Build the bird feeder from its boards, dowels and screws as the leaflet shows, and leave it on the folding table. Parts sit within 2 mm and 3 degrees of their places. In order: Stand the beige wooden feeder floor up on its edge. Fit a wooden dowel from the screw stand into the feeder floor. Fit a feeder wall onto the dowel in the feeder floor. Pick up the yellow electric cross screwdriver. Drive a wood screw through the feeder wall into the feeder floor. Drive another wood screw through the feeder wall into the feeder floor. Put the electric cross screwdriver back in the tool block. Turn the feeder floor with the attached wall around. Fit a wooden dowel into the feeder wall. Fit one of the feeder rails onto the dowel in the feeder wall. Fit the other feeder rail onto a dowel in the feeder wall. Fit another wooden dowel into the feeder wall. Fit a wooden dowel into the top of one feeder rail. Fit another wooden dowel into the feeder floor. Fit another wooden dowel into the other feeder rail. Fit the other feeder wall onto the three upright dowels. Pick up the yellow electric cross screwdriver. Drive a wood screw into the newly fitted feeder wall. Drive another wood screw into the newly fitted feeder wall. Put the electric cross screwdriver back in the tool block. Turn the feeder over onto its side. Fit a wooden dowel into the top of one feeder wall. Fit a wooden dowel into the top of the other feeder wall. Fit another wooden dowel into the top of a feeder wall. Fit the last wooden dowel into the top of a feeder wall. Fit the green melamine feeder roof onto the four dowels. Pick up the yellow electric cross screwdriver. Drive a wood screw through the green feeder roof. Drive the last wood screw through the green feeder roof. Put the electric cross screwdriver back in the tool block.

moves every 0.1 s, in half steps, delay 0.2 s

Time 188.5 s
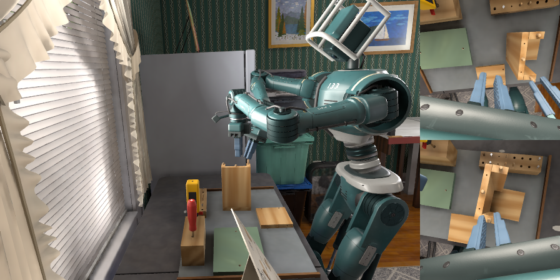C513 R535593554471595490465500594015e559515630 L524583528499600499535501594015e549541457

R502510508513500462500e485498474
R504520504509500476500
R502526502
R502534502
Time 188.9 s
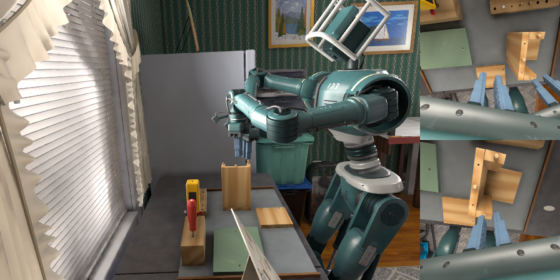C513 R535595555498600499465500594015e556515624 L524583528499600499535501594015e549541457

R502546502
R502552502
R502552504502500498500
R502552504
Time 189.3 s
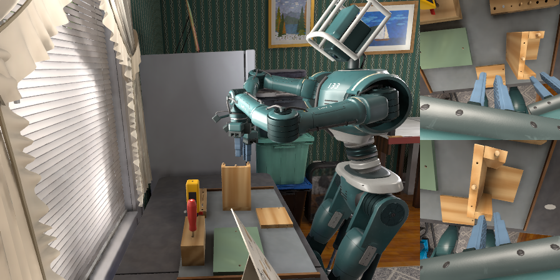C513 R535597555499600499465501594015e556516624 L525582528498600499535501594015e549541457

R502550504
hold
R496502500500500500500
hold
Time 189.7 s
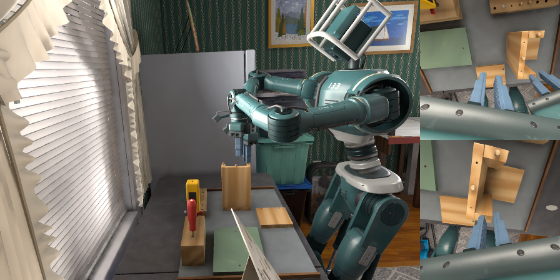C513 R535598555499600498465502594014e556517624 L525583528498600499535501594015e549541457

R494504498
L502498500
hold
hold
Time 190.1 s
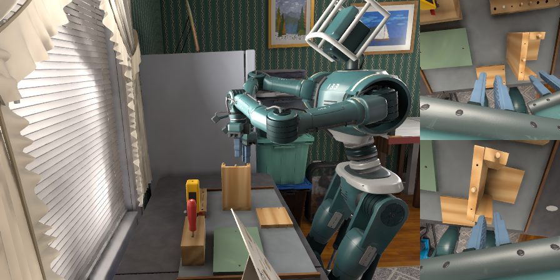C513 R534598555499600498465502594015e556517624 L524583527499600499535501594015e549541457

hold
R506490502502500498500 L510518494504496500515
R510478502500502498485 L522540488508494498500
R522468492482512496500 L538566479514490496500
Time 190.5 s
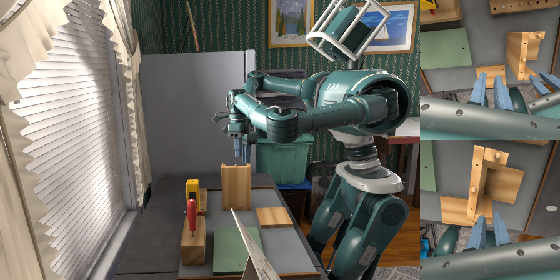C513 R535598555500600498465502594015e556517624 L525584527498600500534500594021e549542456

R536476481464520493500 L549580475516486496500
R551518473456522493500 L553588475518484496500
R557564471458522493500e525554547 L553590475518486496500
R557590473464518493500 L553590473520486496500
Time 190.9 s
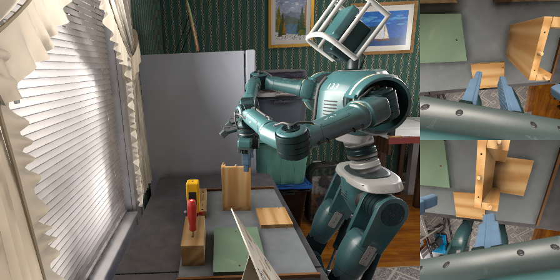C513 R540593553502598482474518595000e559518630 L533597523500600510527490596030e554550448

R551598475468516493500 L553590471520484496500
R542600479472514495500 L551588471518484496500
R536602483474514495500 L551588473518484496500
R528604487476512495500 L553588473520484496500e569532447
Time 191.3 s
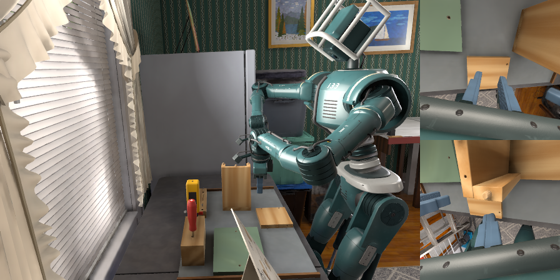C513 R551612547503590457488543590000e564531638 L544616517501597524516476596030e566562434

R520604490476512495500 L551584473518486496500e567524453
R512588494480510498500 L541570477514488496500e555518465
R506564496486508500500 L528550485510492498500
R502534498 L516528492506496500500
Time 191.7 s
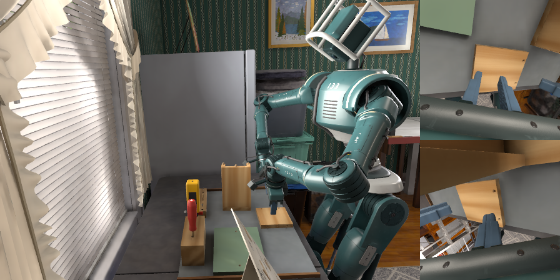C513 R557633545501581442498558581000e567548640 L555634512500593537505463593030e580570423

L506510496
R498500502500500500500
R498500502
hold
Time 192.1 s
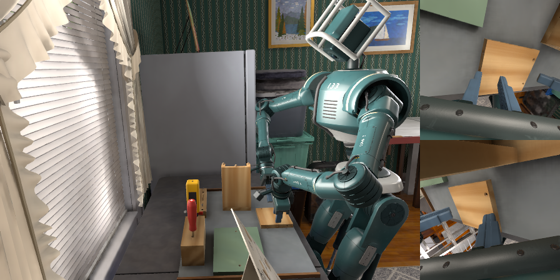C513 R558639544500579438500562579000e569554639 L558639511500591541502459591030e586571420

L500502500
R498506498 L498508500
R496514498 L498516500
R498520498 L500522500
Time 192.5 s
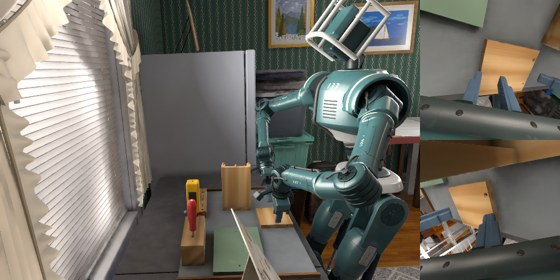C513 R557639544500579438500562579000e569554639 L558639510500591541502459591030e586571420

R500524500 L500526500
R500522500 L500522500
R500516500 L498516502
R500508496 L500508502
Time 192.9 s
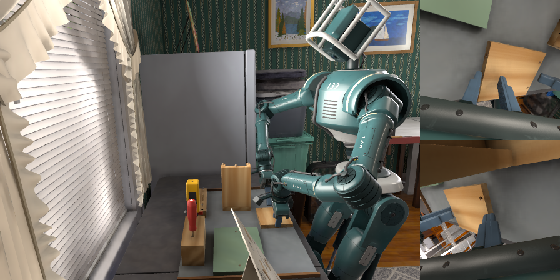C513 R557644544500579438500562579000e568556638 L558644511500591541502459591030e586573421

R500504492 L500502504
R500502490 L500500508
R500502492 L500500510
R500502494 L500500510
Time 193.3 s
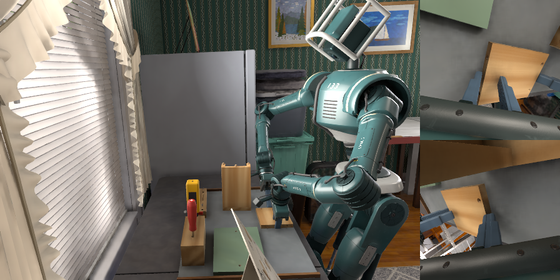C513 R557645543500579438500562579000e568557636 L558645511500591541502459591030e586574422

R500502496498500500500 L500498512
L500488512502500500500
L502474512500500500500
L502460512498500500500
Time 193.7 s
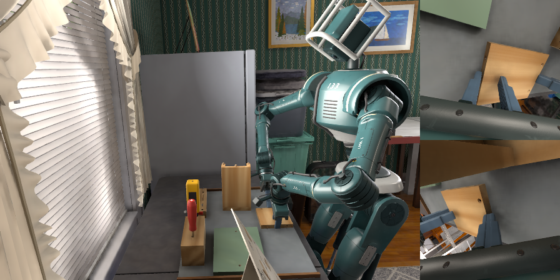C513 R557646543500579438500562579000e568558636 L557645512500592539502461592031e585575423

L500452514498500500500
R500502492 L500446518496500500500
R500504490 L499442524494500500500
L499442532488500500500
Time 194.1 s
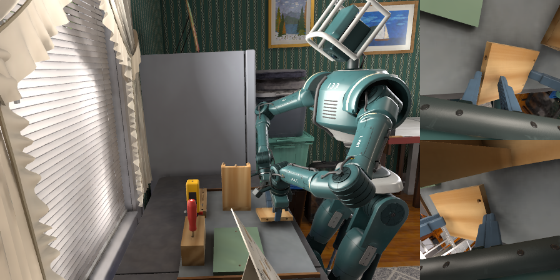C513 R557646543500579438500562579000e568558636 L557637513500593536501464593031e583573423

R502506490 L499444540482502500500
R500506492496500500500 L501450546478502500500e432492571
R500506502494502500500 L499452548476500499500
R502504502492500500500 L499460554472500499500
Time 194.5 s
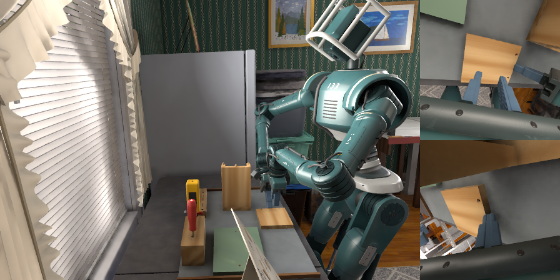C513 R557646542500578437500563578000e568558636 L557624520500597523502477597030e571571433

R502504504490500500500 L501468556468500499500
R504504506488498498500e492488496 L501476558468500501500
R502502510488500498500e496488500 L501480556470500501500
R496490516492502502500 L499486554474500499500e468472603
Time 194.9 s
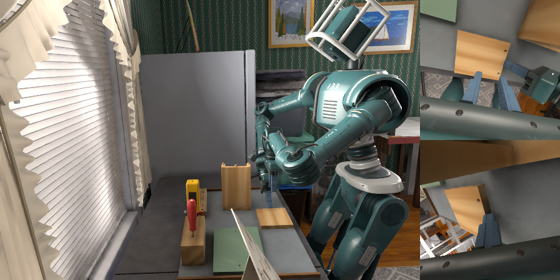C513 R557646542499573432500568573000e568557636 L557617531499600504501496600030e561570450

R496480522496500502500 L499492548476500499500e472460591
R500480522 L499496540480500502500e478458578
R502486518498500500500 L501498532486500502500e487462562
R502494510 L502498518492500500500e493478534
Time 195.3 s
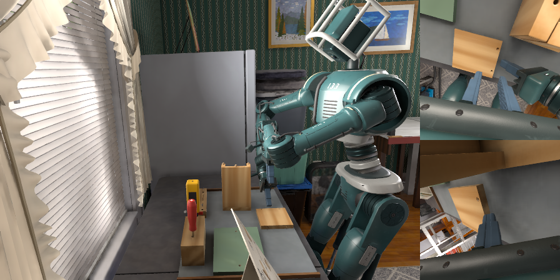C513 R557643546499570428500572570000e572556641 L557615542499599483501517599030e553562476

L500498506e498490512
hold
R498500500
hold
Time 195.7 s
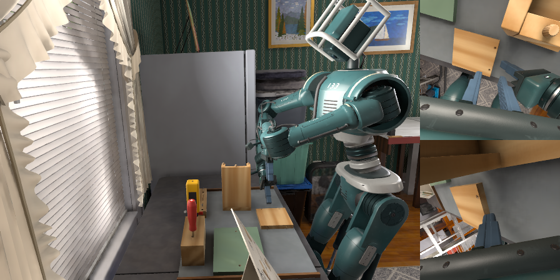C513 R557642548499569428500572569000e574556642 L557615545499598479501521598030e552559480

hold
R500490506 L500490500
R498478510 L500482496502500500500e490476492
R490462496506500500500e488470502 L498492478512500500500e489474456
R487456476510500498500e474472487 L499514454524500501500e498496410
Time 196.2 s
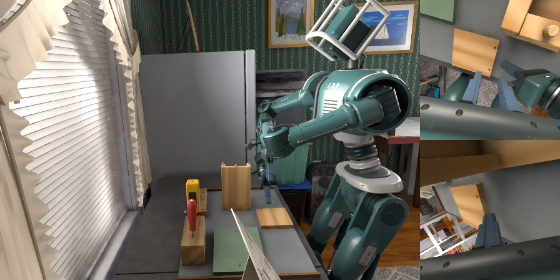C513 R557641548499569428500572569000e574554644 L557613545499598480501520598030e551557480

R497474452514500498500e471498473 L499540434532500499500e517524374
R513500446516500498500 L500558426536500499500e541546357
R513518474514502500500 L500564424540500499500
R504524512510502500500 L502566422540500499500
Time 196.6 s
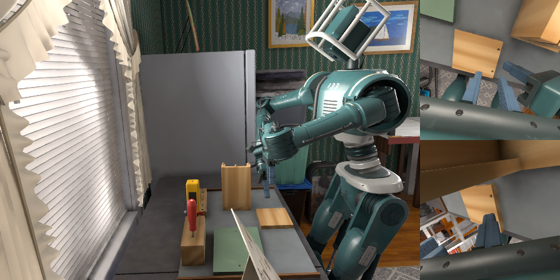C513 R555635544500574432500568574000e570552641 L557616536499600494501506600030e552557464

R500518522 L502566422540502501500
R500508512 L500564422540502501500
L499552434532500501500
L499540450524498499500
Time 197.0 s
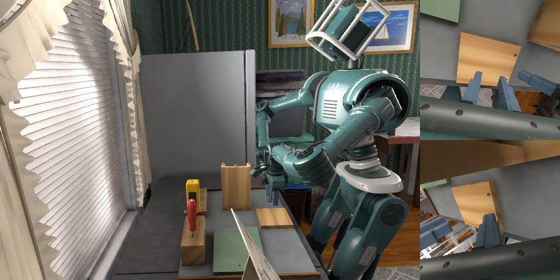C513 R557638542499578438501562578000e569555639 L557630520500597523502477597030e567565433

L501522476514500498500
hold
L500500500
hold
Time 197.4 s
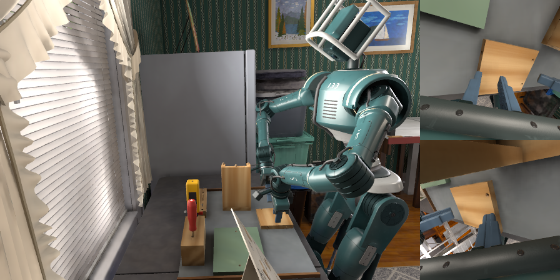C513 R557639543499578438501562578000e569555639 L558639510501591541503459591030e581565419

hold
R500508500 L500506498500500502500
R502516500500500502500 L498514496
R502522500 L500522496
R500524500 L500526500500498500500
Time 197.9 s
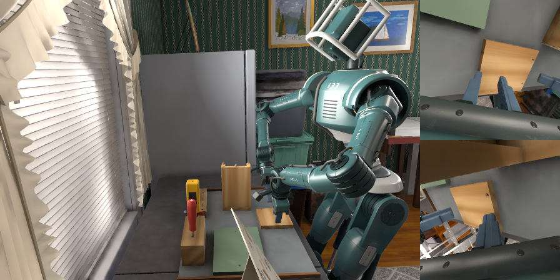C513 R557639543499578438501562578000e569555639 L557639509500591541503459591030e581565419

R500524500 L500524500e496506506
R500518500 L500516500
R500510496 L498508502
R500504492 L500502506
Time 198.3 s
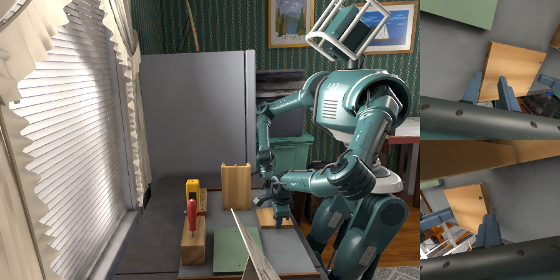C513 R557645543499578438500562578000e570559637 L557644509500591541502459591030e581566420

R500502490 L500500508
R498502492 L500500510
R498502494 L500500508
L500498510
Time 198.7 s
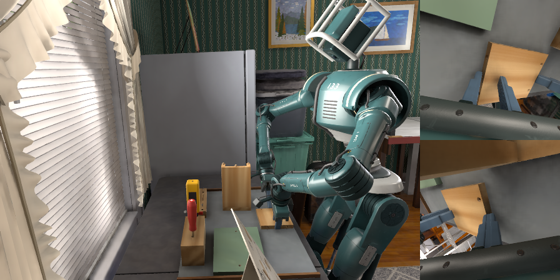C513 R557645541499578438500562578000e569560636 L557645510500591541502459591030e580567421

L500488510500500500500
L500476510500500500500
L502462512498500500500
L502452514496502500500
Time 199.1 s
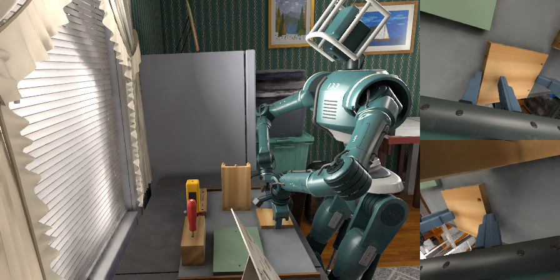C513 R557646541499579438500562579000e569560636 L557644510500592539502461592031e580567421

R500502492 L500446518496502500500
R500504492 L499444524494500500500
L501442532488500502500
R500506492 L501444540482500500500
